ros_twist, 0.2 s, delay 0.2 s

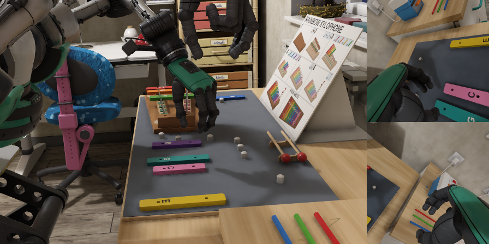R 505 -261 299, 0 0 -100, 100 0 0, 36, tips 15 21 124, 24 73 125, 6 72 125, -10 40 66, -21 39 60. L 482 29 99, 0 2 -100, -71 70 2, 36, tips 15 -21 124, 24 -72 125, 6 -72 125, -10 -40 66, -21 -39 60. Camera 434 -939 403, 3 96 -29, 100 -4 -5

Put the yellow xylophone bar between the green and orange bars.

right_twist: {linear: {x: 0.000, y: 0.000, z: 0.000}, angular: {x: 0.00, y: 0.00, z: 0.00}}
right_gripper: {position: 0.036}
right_thumb: {thumb_x: 0.000, thumb_y: 0.000, thumb_z: 0.000}
right_index: {index_x: 0.000, index_y: 0.000, index_z: 0.000}
right_middle: {middle_x: 0.000, middle_y: 0.000, middle_z: 0.000}
right_ring: {ring_x: 0.000, ring_y: 0.000, ring_z: 0.000}
right_little: {little_x: 0.000, little_y: 0.000, little_z: 0.000}
left_twist: {linear: {x: -0.058, y: -0.275, z: -0.001}, angular: {x: -0.03, y: 0.00, z: -1.13}}
left_gripper: {position: 0.036}
left_thumb: {thumb_x: 0.000, thumb_y: 0.000, thumb_z: 0.000}
left_index: {index_x: 0.000, index_y: 0.000, index_z: 0.000}
left_middle: {middle_x: 0.000, middle_y: 0.000, middle_z: 0.000}
left_ring: {ring_x: 0.000, ring_y: 0.000, ring_z: 0.000}
left_little: {little_x: 0.000, little_y: 0.000, little_z: 0.000}
